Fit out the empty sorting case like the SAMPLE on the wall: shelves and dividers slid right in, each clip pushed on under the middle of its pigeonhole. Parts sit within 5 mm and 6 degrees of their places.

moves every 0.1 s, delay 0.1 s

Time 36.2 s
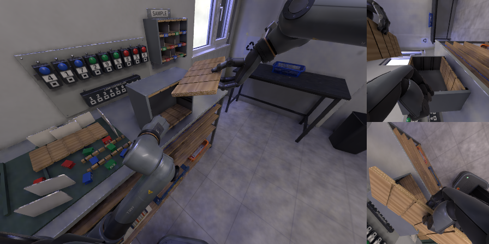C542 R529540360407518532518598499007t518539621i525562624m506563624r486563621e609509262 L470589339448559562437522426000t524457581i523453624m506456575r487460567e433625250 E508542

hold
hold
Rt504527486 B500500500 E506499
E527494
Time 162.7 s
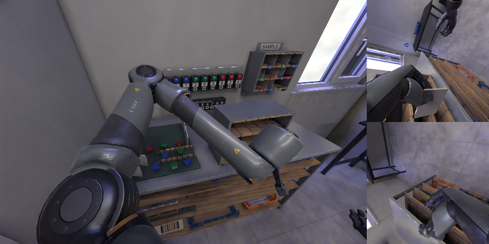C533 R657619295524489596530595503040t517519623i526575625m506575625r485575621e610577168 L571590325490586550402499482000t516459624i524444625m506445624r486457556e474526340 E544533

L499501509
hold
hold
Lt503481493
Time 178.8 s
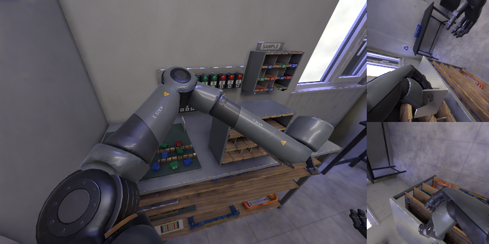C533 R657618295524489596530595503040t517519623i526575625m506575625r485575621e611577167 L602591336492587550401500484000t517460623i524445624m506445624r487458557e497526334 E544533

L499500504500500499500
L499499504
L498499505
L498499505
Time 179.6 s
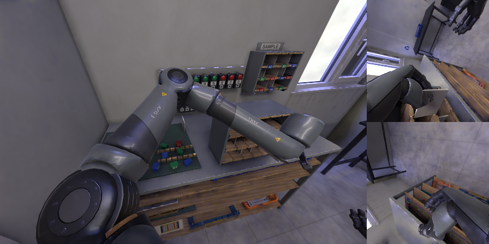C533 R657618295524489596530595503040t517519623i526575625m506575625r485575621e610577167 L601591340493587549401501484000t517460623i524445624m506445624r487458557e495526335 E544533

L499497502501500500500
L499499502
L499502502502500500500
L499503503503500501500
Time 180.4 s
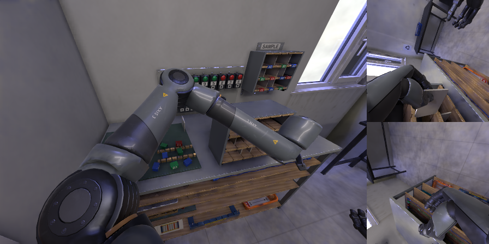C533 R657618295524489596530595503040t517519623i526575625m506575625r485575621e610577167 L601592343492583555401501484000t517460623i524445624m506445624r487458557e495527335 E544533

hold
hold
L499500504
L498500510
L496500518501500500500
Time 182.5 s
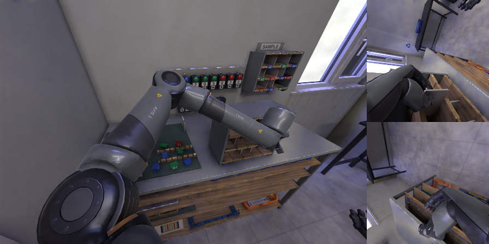C533 R657618295524489596530595503040t517519623i526575625m506575625r485575621e610577167 L597592359492582556401501484011t517467623i525439625m506439624r487459561e489528338 E544533

L502500488
L504501478503500501500
L505502473507500504500
L503506480517501509500e525495488
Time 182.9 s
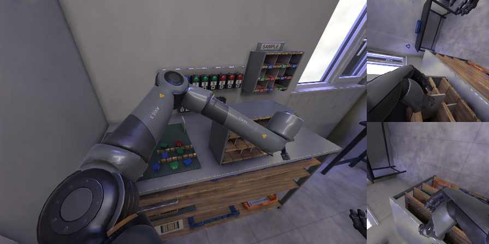C533 R657618295524489596531595503040t517519623i526575625m506575625r485575621e611577167 L598593352491580559401500485013t517468623i525439625m506439624r487459566e492528337 E544533

L499510489525502513500e530494484
L497511495529503515500e532498482
L496511497530503515500e532501481
L496512497530503515500
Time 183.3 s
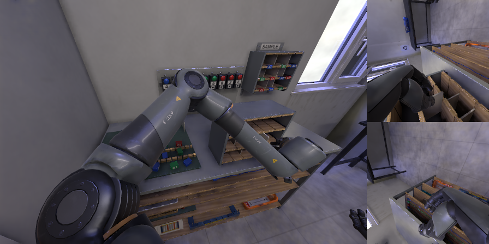C533 R657618295524489596530595503040t517519623i526575625m506575625r485575621e610577168 L597596349480550584402486486013t517468623i525439625m506439624r487459566e503526331 E544533

L496512499528502514500
L495508510519501510500
L493504523509501505500
L491501530
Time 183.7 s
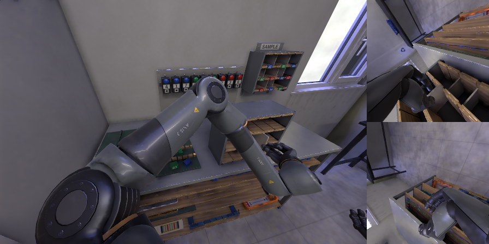C533 R657618295524489596530595503040t517519623i526575625m506575625r485575621e610577168 L595598352477515596405475481013t517468623i525439625m506439624r487459566e514530325 E544533

L491500531e489497508
L494500525
L496499519
L497501513
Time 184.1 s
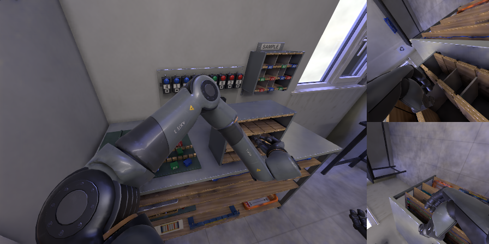C533 R657618295524489596531595503040t517519623i526575625m506575625r485575621e611577167 L592599364478514596405475482013t517468623i525439625m506439624r487459566e511529327 E544533

L498500508e494505506
L499500504
Lm500499501
hold
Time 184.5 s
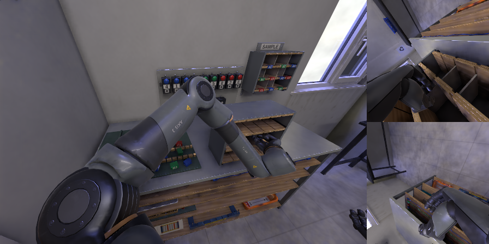C533 R657618295524489596530595503040t517519623i526575625m506575625r485575621e610577168 L592599366478514597405474482012t517468623i525439625m506439624r487459566e508531330 E544533

hold
hold
L500499495
L502499485m500498502
L505498472499499500500m500499500
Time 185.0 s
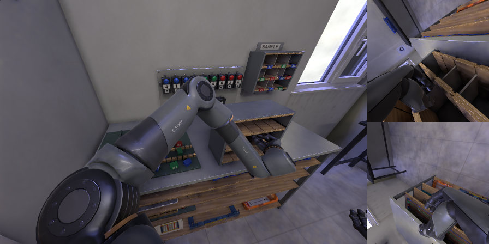C533 R657618295524489596530595503040t517519623i526575625m506575625r485575621e610577167 L592599366478514597405475482013t517468623i525439625m506439624r487459566e508531330 E544533

L506491463497499499500t500503500i500497500m500497500
L498471468490496496500t500504500i500496500e493480497
L488451479482493494500t500503500e474467503
L482440487477491493500e463465506
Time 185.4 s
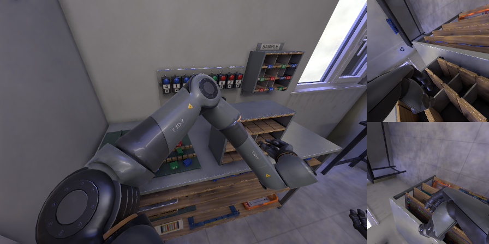C533 R657619295524489596530595503040t517519623i526575625m506575625r485575621e610577168 L592593352476521595405476481017t517470623i525437625m506436625r487459566e509527327 E544533

L479437492476491493500e459469506
L478439497477491493500e458475505
L476441503477491493500e458480504
L471447515478492494500e456487505
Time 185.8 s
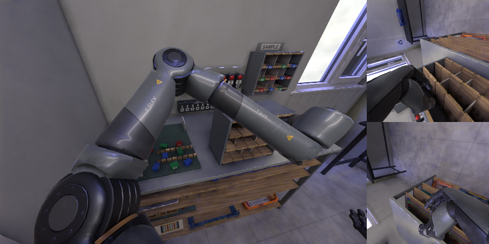C533 R657618295524489596530595504040t517519623i526575625m506575625r485575621e610577167 L583565348468558575405479476020t517471623i525435625m506435625r487459566e488512330 E544533

L465455529480493495500e455494506
L462470540485495497500e459501506
L463480548489497498500e463505506
L466490551492498499500e470509506
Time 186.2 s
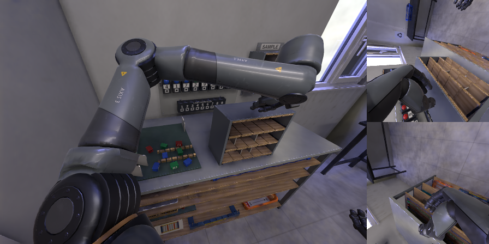C533 R657618295524489596531595503040t517519623i526575625m506575625r485575621e611577167 L568549360467577554406478474020t517471623i525435625m506435625r487459566e469511333 E544533

L467497553495499500500e475510505
L468503554497500501500e479511504
L468507552498501501500e482511504
L466513551499502500500e481512504
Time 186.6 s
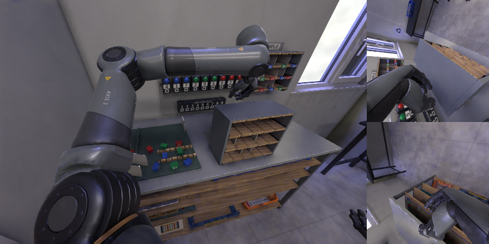C533 R657618295524489596530595503040t517519623i526575625m506575625r485575621e610577167 L554549383467581547406476475020t517471623i525435625m506435625r487459566e459516335 E544533

L466518548499502499500e481512503
L465524544499502499500
L464529540499502498500
L463535536499502497500
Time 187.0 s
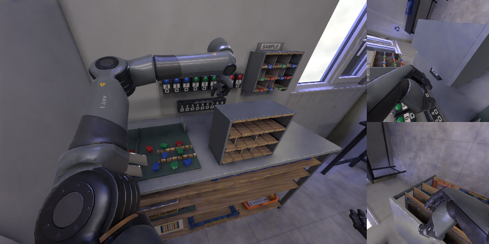C533 R657618295524489596530595503040t517519623i526575625m506575625r485575621e611577167 L540556401469583547405476478020t517471623i525435625m506435625r487459566e453520336 E544533

L464539532499503496500
L464542528499503495500
L465544524499503495500
L466548519499503495500e482510496
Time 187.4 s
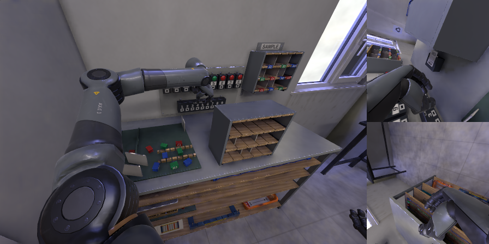C533 R657618295524489596530595503040t517519623i526575625m506575625r485575621e611577167 L525573416476585546403482483020t517471623i525435625m506435625r487459566e443528336 E544533

L467550515499503494500
L468550512499504494500
L469549510499504494500
L476538507500502495500
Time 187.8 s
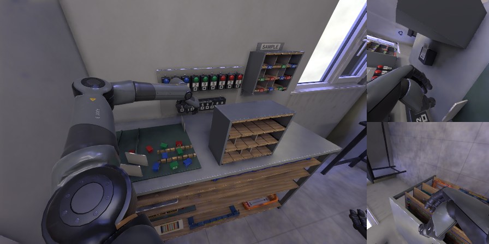C533 R657618295524489596530595503040t517519623i526575625m506575625r485575621e610577167 L509598424487588546401491489020t517471623i525435625m506435625r487459566e435534334 E544533

L485525504500501497500
L493512501
hold
L501499500
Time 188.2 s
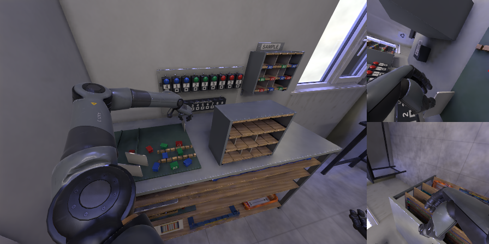C533 R657618295524489596530595503040t517519623i526575625m506575625r485575621e611577167 L503608425491589546401495490020t517471623i525435625m506435625r487459566e434536334 E544533

hold
L500500500500500499500
L501504500
L501508500
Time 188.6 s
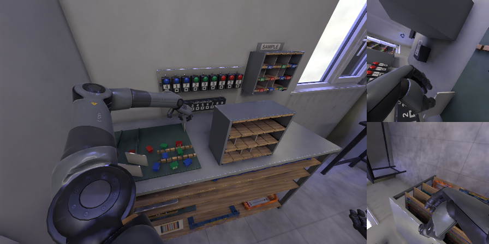C533 R657618295524489596530595503040t517519623i526575625m506575625r485575621e610577167 L503607425491589546401495490020t517471623i525435625m506435625r487459566e434536334 E544533

L501513502499500500500
L500517503
L499518505
L499517505
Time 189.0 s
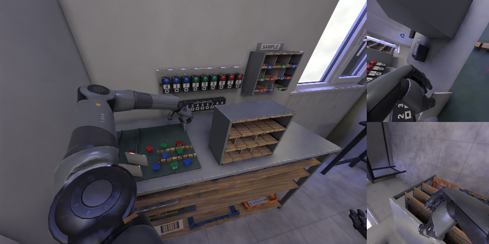C533 R657619295524489596530595503040t517519623i526575625m506575625r485575621e610577167 L504613426492589545401496490020t517471623i525435625m506435625r487459566e436538336 E544533

L499512504
L499508503e506501503
L500503502
hold
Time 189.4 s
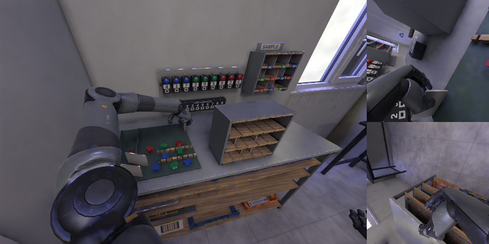C533 R657618295524489596530595503040t517519623i526575625m506575625r485575621e611577167 L503619428492589545401496490020t517471623i525435625m506435625r487459566e439539337 E544533

hold
Lt500495500i500505500m500506500
hold
Lt500495500i500505500m500506500
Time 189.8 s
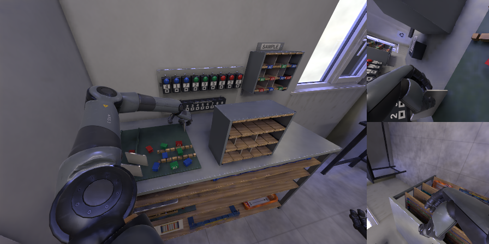C533 R657618295524489596530595503040t517519623i526575625m506575625r485575621e611577167 L503619428492589545401496490015t517469623i525437625m506438625r487459566e439539338 E544533

Lt500496500i500505500m500506499
Lt500496500i500505500m500506499
Lt500496500i499505500m500506500
Lt500496500i499506500m500505500
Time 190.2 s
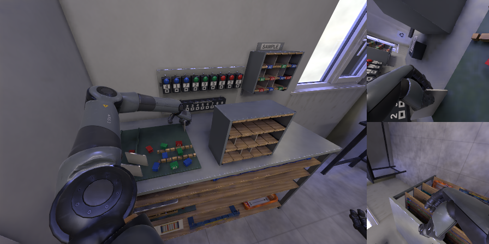C533 R657618295524489596530595503040t517519623i526575625m506575625r485575621e610577167 L503619428492589545401496490003t517464624i524444625m506446625r487459566e439539338 E544533

Lt500499500i500501500m500500499
Lt501492497i500503498m500502498r500500499
Lt502484494i500506497m500505497r500500497
Lt502481492i499509496m500508496
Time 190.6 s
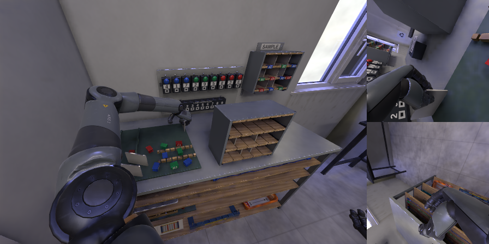C533 R657618295524489596530595503040t517519623i526575625m506575625r485575621e610577167 L503619428492589545401496490000t517462623i524445625m506446624r487459566e439539338 E544533

Lt502483493r500500497
Li499510496m500509496r500500497
hold
Lr500500497
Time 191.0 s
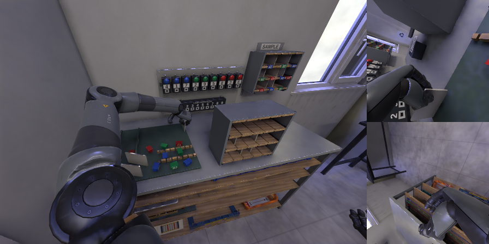C533 R657618295524489596530595503040t517519623i526575625m506575625r485575621e610577167 L503619428492589545401496490000t517461623i524445624m506447624r487459561e439539338 E544533

hold
Lr500499497
L500496500
L500489500
L505477499501499500500r500499498
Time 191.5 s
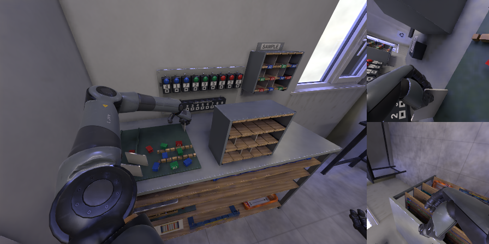C533 R657618295524489596530595503040t517519623i526575625m506575625r485575621e610577167 L503617428492589545401496490000t517461623i524445624m506447624r487458558e439539337 E544533

L514464497502496499500
L525456495502493498500
L535455495503490498500
L542455494504489498500
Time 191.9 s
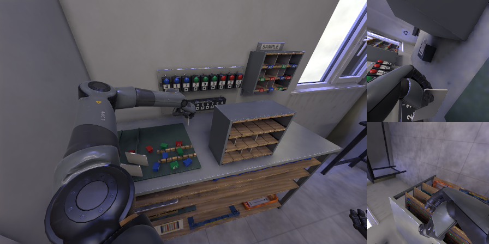C533 R657618295524489596531595503040t517519623i526575625m506575625r485575621e611577168 L513599427489588547402498480000t517461623i524445624m506447624r486457556e438534336 E544533

L543456494505489497500e514489503
L542454494505488497500e518489504
L541455493505488497500e522490505
L542455492505489497500
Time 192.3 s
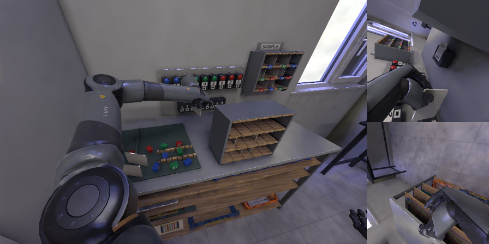C533 R657618295524489596530595503040t517519623i526575625m506575625r485575621e610577167 L529582425484585550406503466000t517461623i524445624m506447624r486457556e443530337 E544533

L543456490505490497500
L544458486504491497500
L543461482504493498500
L543463477504495498500e531486499
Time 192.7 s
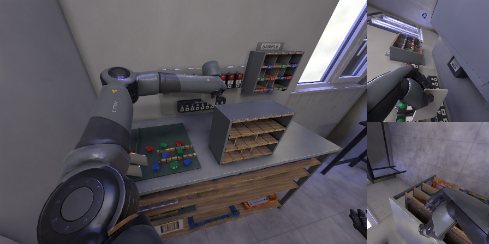C533 R657618295524489596530595503040t517519623i526575625m506575625r485575621e610577167 L548563420480582553412509453000t517461623i524445624m506447624r486457556e455526339 E544533

L543465472504496498500e531485497
L541469467504498499500e529486495
L540473463504500499500
L539477460503502499500
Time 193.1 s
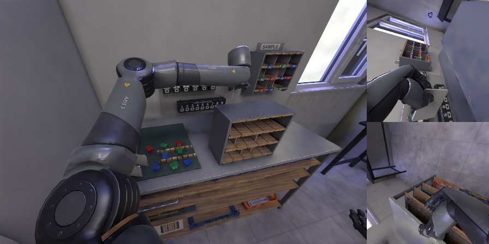C533 R657618295524489596530595503040t517519623i526575625m506575625r485575621e610577167 L566548407479580557415514449000t517461623i524445624m506447624r486457556e469520338 E544533

L538480457502504499500
L536483454502505499500e520489492
L535486451502507500500e519488490
L533488449502508500500e519489490
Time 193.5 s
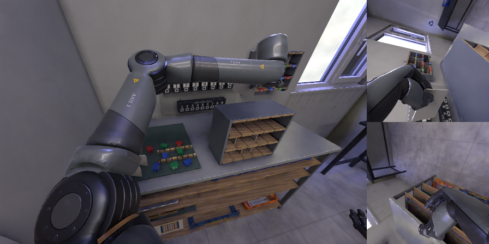C533 R657618295524489596530595503040t517519623i526575625m506575625r485575621e610577167 L583540387484578561412517455000t517461623i524445624m506447624r486457556e479516335 E544533

L532492449502508500500
L532494449501509500500
L531498449500510501500
L530502448500510501500e521494489
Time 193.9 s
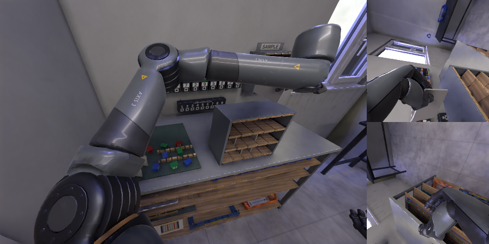C533 R657618295524489596530595503040t517519623i526575625m506575625r485575621e610577167 L598537365492576564407517467000t517461623i524445624m506447624r486457556e487513331 E544533

L530507449499509501500t501484494m500509495e522495487
L529513450497509501500e523500489
L528523454496509502500e523505491
L524535462494508502500e521510495
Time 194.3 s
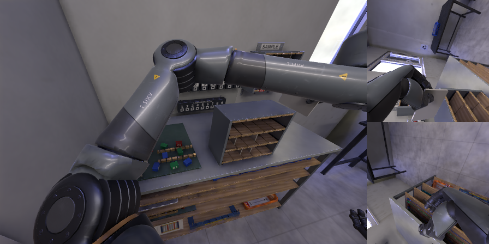C533 R657618295524489596530595503040t517519623i526575625m506575625r485575621e610577168 L611541343499578563403515480000t517461623i524445624m506447624r486457556e497511326 E544533

L517546473492506503500e517516500
L511554484491504503500e513519504
L505558493491502503500e509522508
L502560498490502504500e507525509
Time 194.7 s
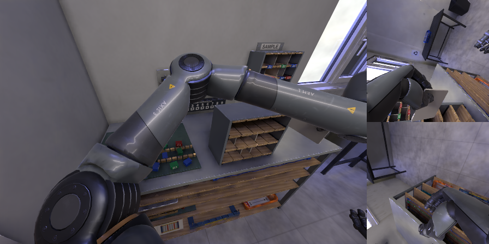C533 R657618295524489596530595503040t517519623i526575625m506575625r485575621e610577168 L618563332500585553401508487000t517461623i524445624m506447624r486457556e505517325 E544533

L501560500490502504500e506526509
L500552507491501503500e503524509
L497536517494501502500e498518509
L495522521496501501500e495512508
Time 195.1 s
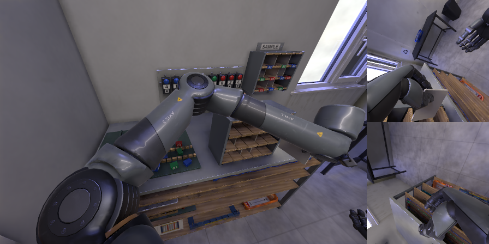C533 R657619295524489596530595503040t517519623i526575625m506575625r485575621e610577168 L618589334496591541401501488000t517461623i524445624m506447624r486457556e507530330 E544533

L495508517
L497501510
L499499503
hold
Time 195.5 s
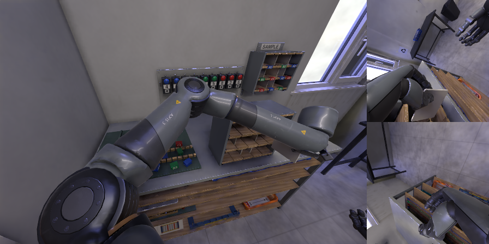C533 R657618295524489596531595503040t517519623i526575625m506575625r485575621e611577167 L617591339496592539401500489000t517461623i524445624m506447624r486457556e506532331 E544533

L500499500
hold
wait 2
L500500501501500500500
L499501503
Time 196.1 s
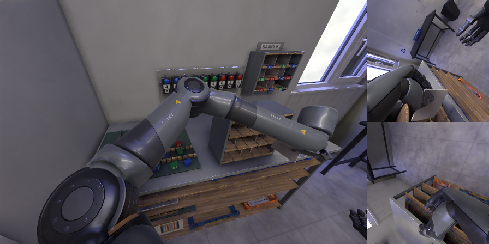C533 R657619295524489596530595503040t517519623i526575625m506575625r485575621e610577167 L617591339496592539401500489000t517461623i524445624m506447624r486457556e506532332 E544533

L499502503502501500500
L499502503
L499501503502501500500
L499501504
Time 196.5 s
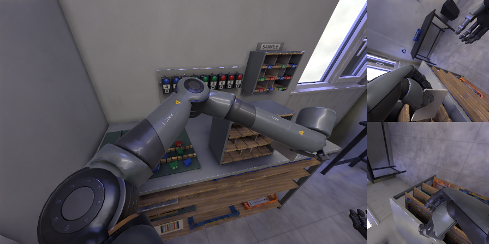C533 R657619295524489596530595503040t517519623i526575625m506575625r485575621e610577167 L617591341496591541401501490000t517461623i524445624m506447624r486457556e505532332 E544533

L498501504501501500500
L498500505
L498499505
L499499505
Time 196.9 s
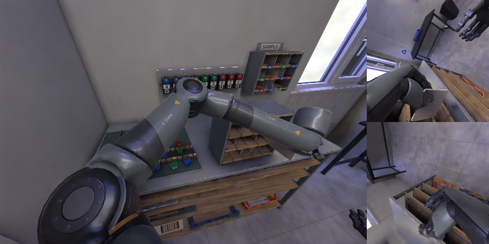C533 R657619295524489596530595503040t517519623i526575625m506575625r485575621e610577167 L616592343497590543400501491000t517461623i524445624m506447624r486457556e504532333 E544533

L500498503
L500497502
L499498502
L499500503501500500500
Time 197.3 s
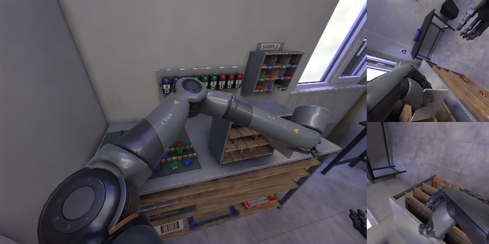C533 R657619295524489596530595503040t517519623i526575625m506575625r485575621e610577167 L616591344497590542400501491000t517461623i524445624m506447624r486457556e504532333 E544533

L499502503502500501500
L499503503503500501500
L499503503504500501500
L499503503503500501500
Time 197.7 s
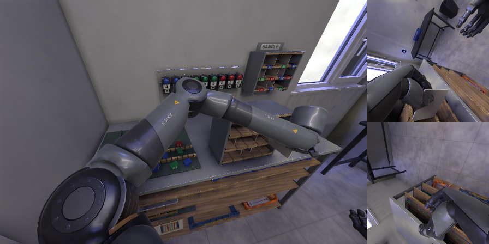C533 R657619295524489596530595503040t517519623i526575625m506575625r485575621e610577167 L616592346496589545400500491000t517461623i524445624m506447624r486457556e504533333 E544533

L499502502502500500500
hold
hold
hold
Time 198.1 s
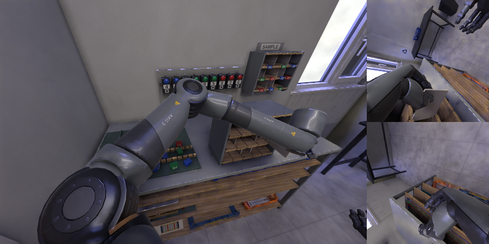C533 R657619295524489596530595503040t517519623i526575625m506575625r485575621e610577167 L615593347496588548400500491000t517461623i524445624m506447624r486457556e504533333 E544533

L499499504
L498500510
L496500518
L494500524501500500500
L493500526t502484494m500510494e494499503
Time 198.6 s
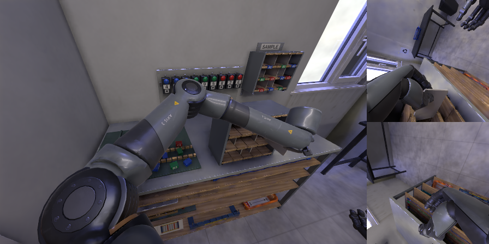C533 R657619295524489596530595503040t517519623i526575625m506575625r485575621e610577168 L614593351496588548400500491000t517461623i524445624m506447624r486457556e503534334 E544533

L493501525501500500500
L495500519
L497500513t502488496i499507498m500507496
L498499507t500496499i500502499m500502499
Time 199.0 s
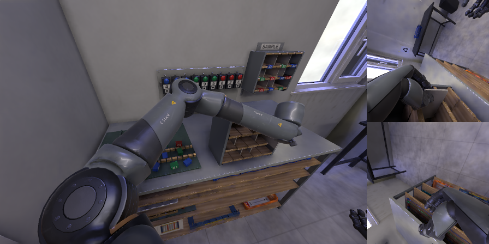C533 R657618295524489596530595503040t517519623i526575625m506575625r485575621e610577167 L612593361496587549400500491000t517462623i524446624m506448624r486457556e501534335 E544533

Lt500501500i500499500m500499500
Lt500501500i500498500m500499500
Lt500502500i500498500m500498500
Lt500502500i500498500m500498500
